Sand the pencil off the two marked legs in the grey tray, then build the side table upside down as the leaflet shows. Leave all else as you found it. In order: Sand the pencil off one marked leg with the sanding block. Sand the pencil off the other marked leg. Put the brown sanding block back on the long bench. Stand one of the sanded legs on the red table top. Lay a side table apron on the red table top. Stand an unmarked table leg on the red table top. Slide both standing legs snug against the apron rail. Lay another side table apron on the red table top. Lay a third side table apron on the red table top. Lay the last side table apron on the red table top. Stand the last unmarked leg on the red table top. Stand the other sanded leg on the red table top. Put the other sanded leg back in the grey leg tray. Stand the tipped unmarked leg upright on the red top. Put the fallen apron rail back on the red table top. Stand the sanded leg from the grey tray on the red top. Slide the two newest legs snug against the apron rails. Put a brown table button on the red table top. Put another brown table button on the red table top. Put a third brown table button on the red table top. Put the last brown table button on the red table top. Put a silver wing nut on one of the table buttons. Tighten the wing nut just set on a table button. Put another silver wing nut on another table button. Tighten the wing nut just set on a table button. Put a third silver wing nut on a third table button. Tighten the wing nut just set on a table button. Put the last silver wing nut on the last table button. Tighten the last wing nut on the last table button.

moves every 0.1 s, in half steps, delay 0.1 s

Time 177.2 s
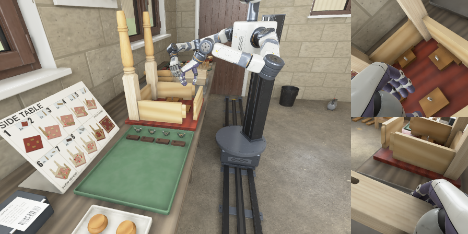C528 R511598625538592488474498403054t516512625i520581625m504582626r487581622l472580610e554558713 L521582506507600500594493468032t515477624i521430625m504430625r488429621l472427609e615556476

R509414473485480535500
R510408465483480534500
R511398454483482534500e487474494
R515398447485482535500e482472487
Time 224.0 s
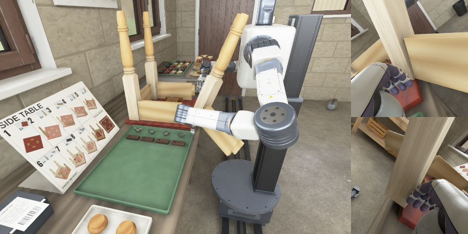C528 R551618557492594467478466409060t515510624i521584625m504584625r487585622l473587609e637585605 L522618447509594533478534409060t515491624i521416625m504415625r487415621l472413609e566564355

hold
hold
hold
hold
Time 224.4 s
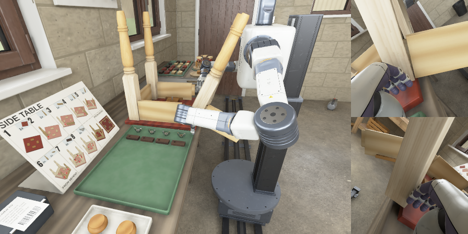C528 R551618557492594467478466409060t515510624i521584625m504584625r487585622l473587609e637585605 L522618447509594533478534409060t515491624i521416625m504415625r487415621l472413609e566564355

hold
hold
hold
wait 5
L498486478
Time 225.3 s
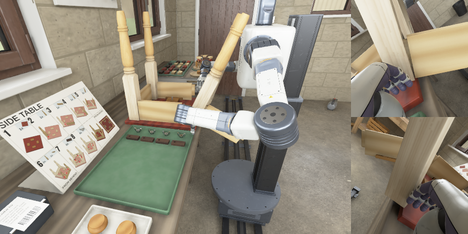C528 R551618557492594467478466409060t515510624i521584625m504584625r487585622l473587609e637585605 L522618447509594533478534409060t515491624i521416625m504415625r487415621l472413609e566564355

L496470454496498498500t500506500i500493500m500494500r500494500l501497500e500426476
L496464446490492494500t500518500i500482500m500482501r500482500l501488496e494396472
L500466456482486490500t500521498i500479498m500480500r500479500l500486495e498410480
L506468464478484486500i500486498m500485500e518452486
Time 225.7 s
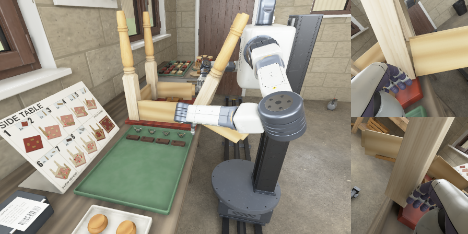C528 R551618557492594467478466409060t515510624i521584625m504584625r487585622l473587609e637585605 L522613440509595531480532407074t515497625i521408626m504409625r487408622l473408608e566552352

L512468466476480484500l499492496e540496492
L516466462474476484500
L518464460474472484500
L522462458476470482500
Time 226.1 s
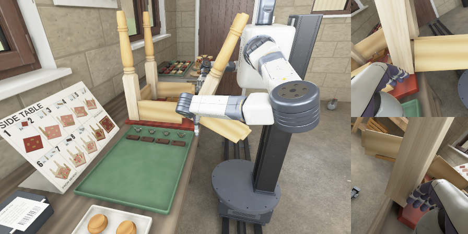C528 R551618557492594467478466409060t515510624i521584625m504584625r487585622l473587609e637585605 L524607433516597518495519402096t515512623i521394624m504394625r487393622l472396602e573548350

L524462456478468482500e566548508
L526462454480468482500e566546510
L528462454482466482500e560548516
L528464454484466480500e556542516
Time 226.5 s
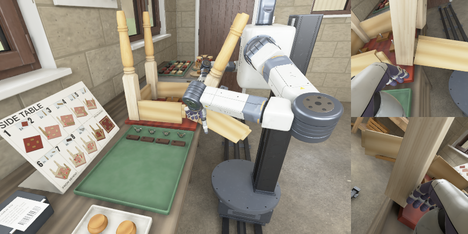C528 R551618557492594467478466409060t515510624i521584625m504584625r487585622l473587609e637585605 L529600424524597508517503402096t515513623i521394624m504394625r487393622l472395602e586557351

L528468456486466480500e550540518
L526470456488466480500e546538518
L526472458492466482500e542534520
L524474460494464482500e538524518
